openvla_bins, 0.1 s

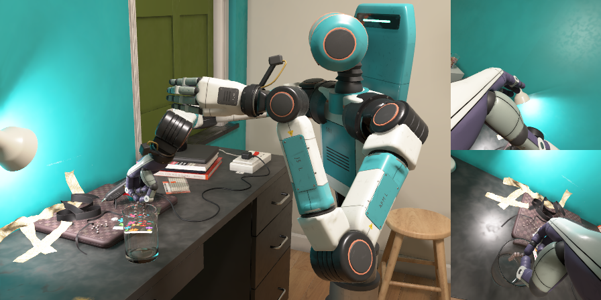R -215 138 1293, -1 100 6, -77 -5 64, 0, tips 17 39 104, 19 55 103, 7 33 77, -8 30 70, -18 31 62. L -62 -132 1101, -48 -10 87, 87 8 49, 93, tips 15 10 122, 21 -103 119, 4 -105 123, -13 -106 119, -28 -101 98. Camera 644, 0 -96 -28

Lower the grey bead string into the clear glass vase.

128 134 130 128 127 128 0 128 127 129 128 128 128 128 128 128 128 128 128 128 128 128 128 128 128 128 128 128 255 128 128 128 128 128 128 128 128 128 128 128 128 128 128 128
